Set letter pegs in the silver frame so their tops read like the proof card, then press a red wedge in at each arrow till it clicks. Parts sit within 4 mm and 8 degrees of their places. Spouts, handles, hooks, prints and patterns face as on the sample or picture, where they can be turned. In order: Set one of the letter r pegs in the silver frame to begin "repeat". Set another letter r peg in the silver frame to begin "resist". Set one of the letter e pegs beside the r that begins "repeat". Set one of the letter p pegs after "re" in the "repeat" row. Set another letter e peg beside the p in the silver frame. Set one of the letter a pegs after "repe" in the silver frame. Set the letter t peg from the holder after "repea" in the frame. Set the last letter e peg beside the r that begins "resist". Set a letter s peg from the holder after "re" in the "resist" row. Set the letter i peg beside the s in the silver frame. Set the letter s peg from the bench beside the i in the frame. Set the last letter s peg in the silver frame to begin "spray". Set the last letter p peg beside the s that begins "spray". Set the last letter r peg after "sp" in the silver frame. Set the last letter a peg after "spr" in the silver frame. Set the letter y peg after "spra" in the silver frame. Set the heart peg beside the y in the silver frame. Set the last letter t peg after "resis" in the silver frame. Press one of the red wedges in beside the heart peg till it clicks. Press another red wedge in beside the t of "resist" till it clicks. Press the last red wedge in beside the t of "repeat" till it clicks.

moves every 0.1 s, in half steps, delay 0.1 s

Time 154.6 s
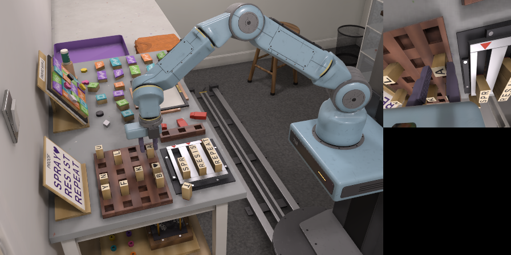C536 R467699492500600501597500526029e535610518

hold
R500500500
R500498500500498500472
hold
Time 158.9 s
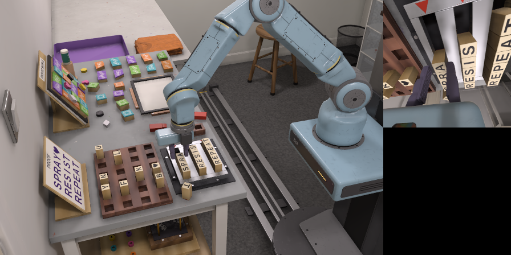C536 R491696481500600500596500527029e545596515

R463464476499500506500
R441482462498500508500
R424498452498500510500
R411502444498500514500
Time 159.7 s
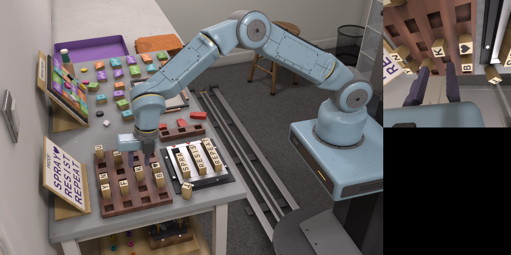C536 R461690462485599497595515526033e536610503

R420506449497500514500
R428508457497500512500
R446512468498500508500
R468518479499500506500
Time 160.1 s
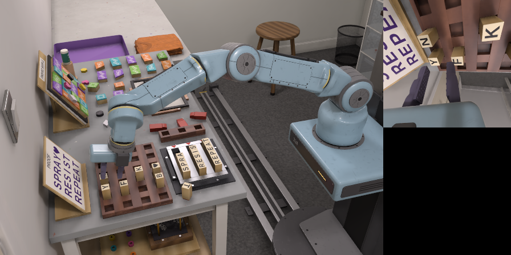C536 R444691452477597495594524525033e528628492

R486514490
hold
hold
hold
hold
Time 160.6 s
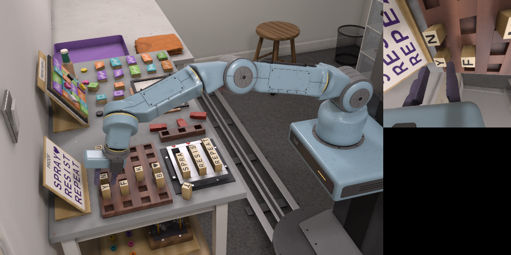C536 R441693450475597494593526525033e527635489

R498502500
R498512500
R500526498
R500530500
R500528500
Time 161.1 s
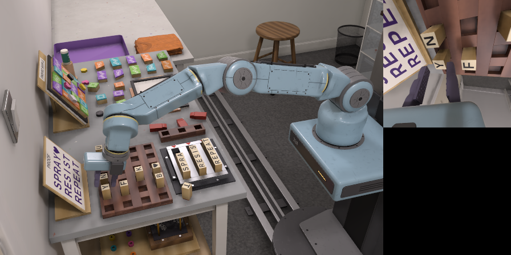C536 R441696450475597494593526525033e526636489

R500516500
hold
hold
R500500500500500500468
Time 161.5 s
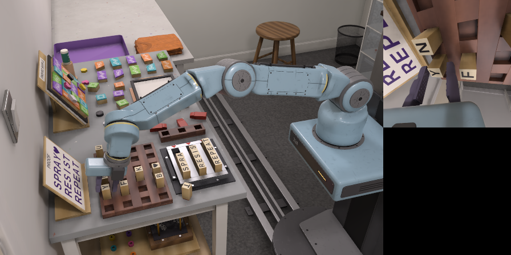C536 R441700450475597494593526525033e526638489

hold
hold
hold
hold
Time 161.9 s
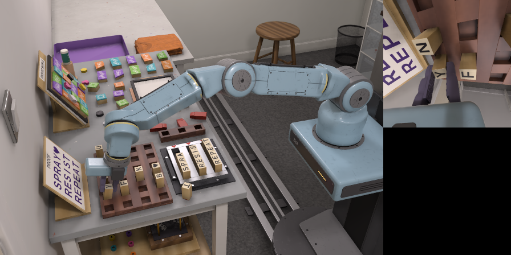C536 R441700450475597494593526525021e526638489

hold
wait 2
R502490500
R506474501
R506452501
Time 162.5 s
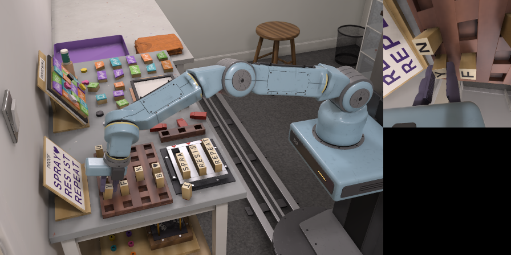C536 R441699450475597494593526525020e526637489

R505438503
R512436509500500498500
R524448519501500496500
R543470536502500492500
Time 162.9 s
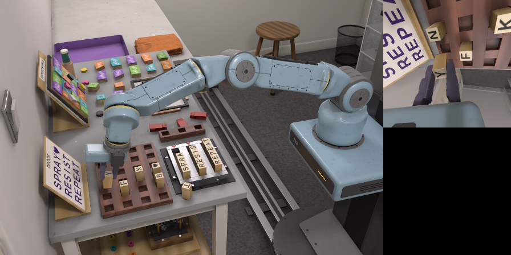C536 R443687451475597494593525525020e528630490

R562488549502500490500
R572500559503500488500
R581504564503500486500e533426564
R584504569503500486500e536432563
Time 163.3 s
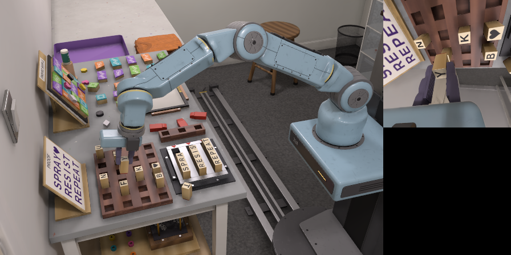C536 R455683461482598496595519526020e534613500

R582502566503500486500
R583504564503500486500
R582506568503500486500
R574506564503500486500
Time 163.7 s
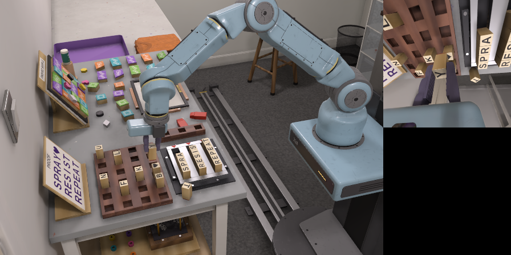C536 R473684475491600498596509526020e543599512

R565508554503500488500
R545512534502500492500
R526514521501500494500
R508512508
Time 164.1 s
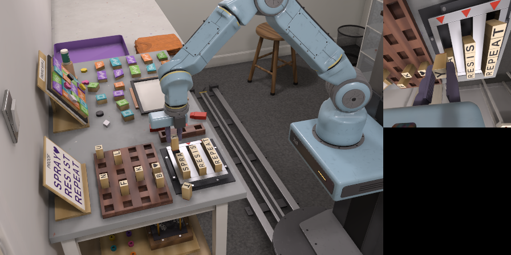C536 R487686487499600500597501526020e549592518

hold
R500500500
hold
R500500500
R502508500
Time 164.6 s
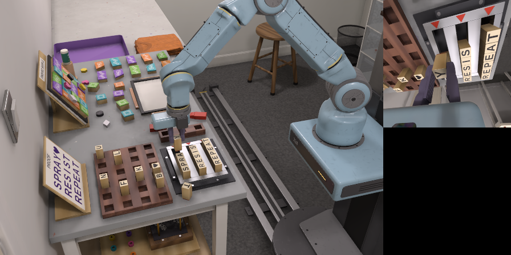C536 R488687488500600501597500526020e549592519

R502518500
R502532500
R500540500
R500540502
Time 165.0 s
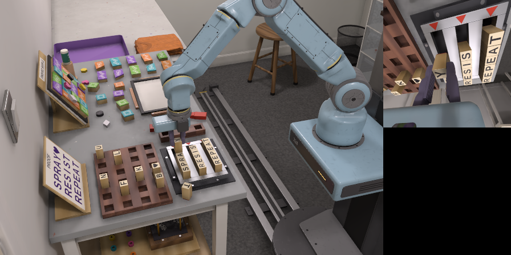C536 R489691488500600501597500526020e548594519

R500536500500498502500
R501524496
R502514492500500500510
R501506494500500498508
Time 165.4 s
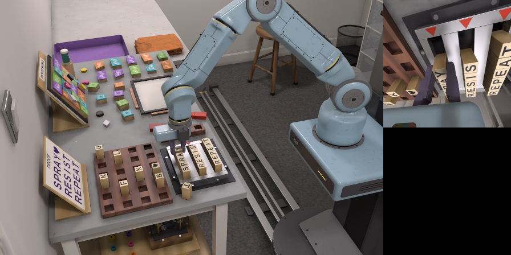C536 R489699488499600500596501527020e545597518

hold
hold
hold
hold
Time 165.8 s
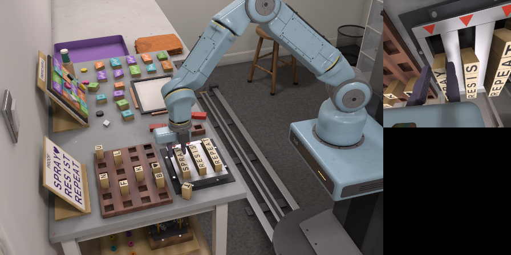C536 R489700487500600501596500527029e544597518

R502486500
R504472501
R499458496
R487452486
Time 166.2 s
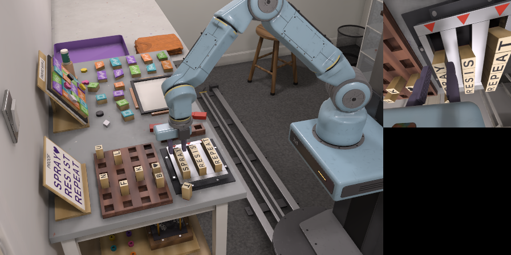C536 R489696487500600501596500527029e545596518

R470466465
R453486449
R441504440502502500500
R443510440
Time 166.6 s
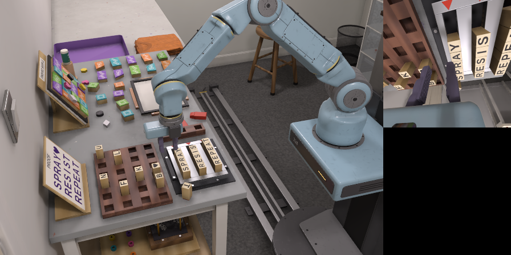C536 R481690479500600501596500526029e544597514

R459516457
R477516476
R492510492
hold
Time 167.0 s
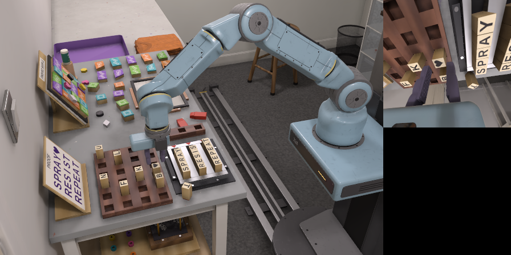C536 R474693471500600501597500526029e538606507

R500500500
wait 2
R500506500
R498512500498500500500
R498522500
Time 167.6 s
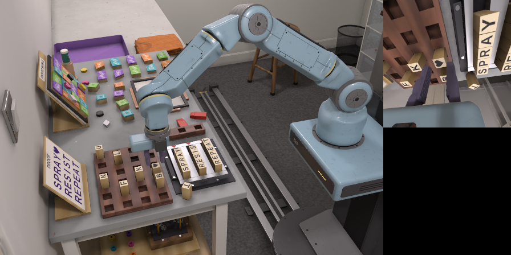C536 R474693471499600501597500526029e537607507

R498528501
R496526499
R496516499
R498506500
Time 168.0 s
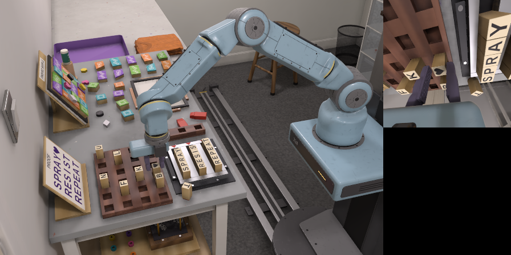C536 R473698470500600500597500526029e535609507

hold
R500500500500500500471
hold
hold
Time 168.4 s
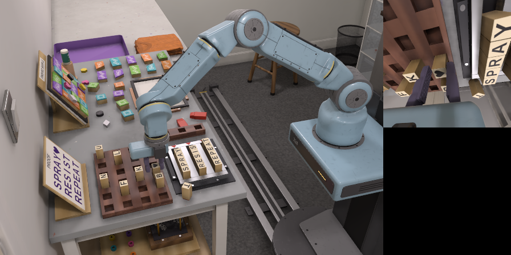C536 R473699470500600500597500526028e535610506

hold
hold
hold
hold
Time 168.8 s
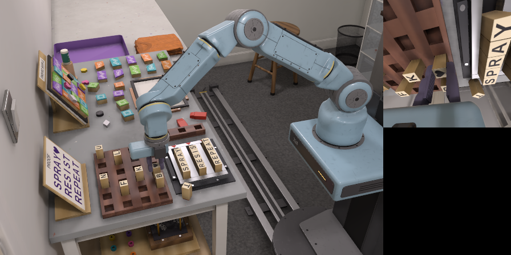C536 R473699470500600500597500526020e535610506

hold
R500488500
R500474500
R500450500
R503434505
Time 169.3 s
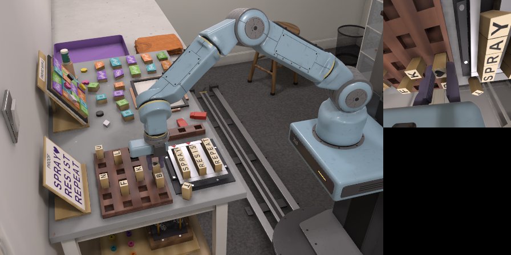C536 R473697470500600500597500526020e536609507

R510436517
R520454534
R533480556
R546498572
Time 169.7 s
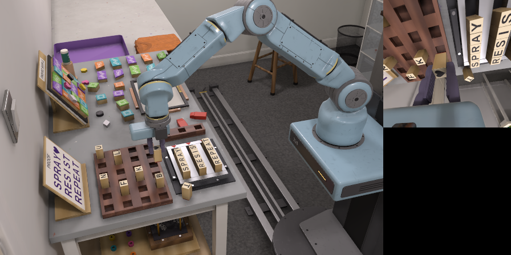C536 R475684474500600500597500525020e541601510

R549508576
R544512571500498500500
R531516549
R516516525
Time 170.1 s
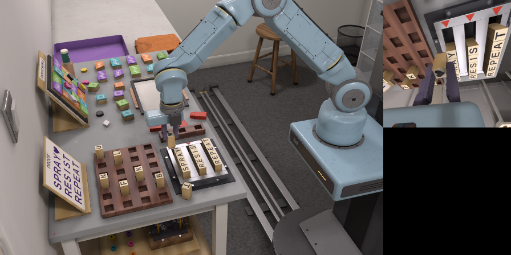C536 R485685490500600500596500526020e548593519

R506510508
hold
hold
hold
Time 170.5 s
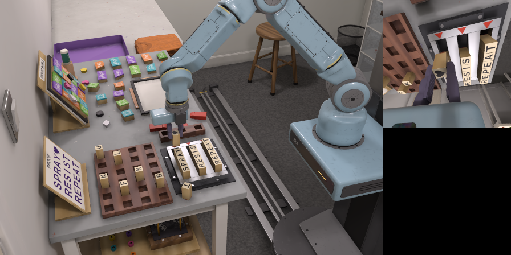C536 R487687493500600500596500527020e549592521

R500510500
R502520500498502500500
R500534500
R500542500
R500540500
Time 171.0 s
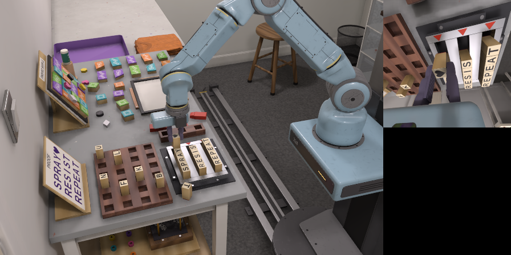C536 R487691493500600500597500526020e548594522

R500534500
R501524496
R502514492500500498510
R503506495500500498508
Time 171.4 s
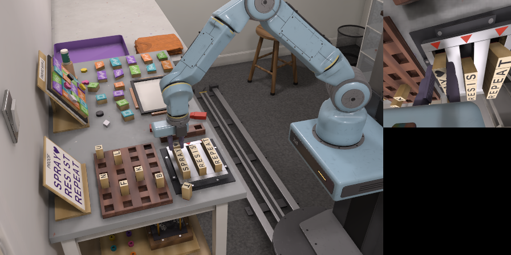C536 R487699493500600499597500526020e544597521

R500502498
hold
hold
hold
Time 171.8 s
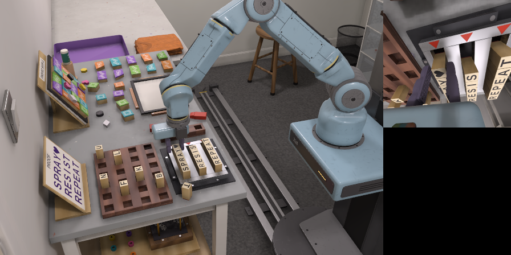C536 R487700492501600500597499526029e544598520

R502488500
R504476499
R505460495500502502500
R503452486500506500500
